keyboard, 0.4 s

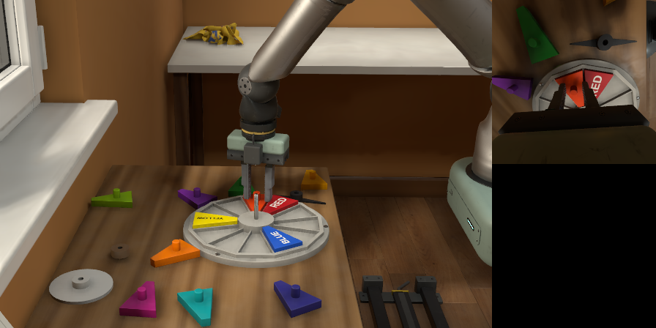R 25 565 1278, 0 100 0, 96 0 -29, 32. Base. Camera 603, 0 37 93, 100 0 0

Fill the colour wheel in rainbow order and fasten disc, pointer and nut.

> a9 r22 s10 q4
